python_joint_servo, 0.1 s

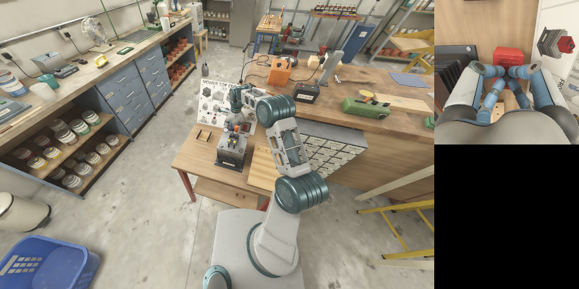R joints 20 -48 51 68 0 62 83, 651 175 68, 0 0 -100, 57 -82 0, 16, tips 0 -18 156, 18 0 155, 0 17 156, -17 0 156. Torso joints 579. Base. Camera 13 175 747, 60 10 -80, 16 -99 0
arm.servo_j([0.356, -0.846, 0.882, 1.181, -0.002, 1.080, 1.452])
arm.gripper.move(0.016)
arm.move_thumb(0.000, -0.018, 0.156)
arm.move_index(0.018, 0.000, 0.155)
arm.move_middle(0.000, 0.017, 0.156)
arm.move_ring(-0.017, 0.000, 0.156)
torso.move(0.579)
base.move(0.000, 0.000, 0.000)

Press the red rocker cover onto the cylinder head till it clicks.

arm.servo_j([0.357, -0.847, 0.884, 1.182, 0.002, 1.077, 1.451])
arm.gripper.move(0.000)
arm.move_thumb(0.000, -0.006, 0.149)
arm.move_index(-0.001, 0.000, 0.145)
arm.move_middle(0.000, -0.002, 0.145)
arm.move_ring(0.002, 0.000, 0.144)
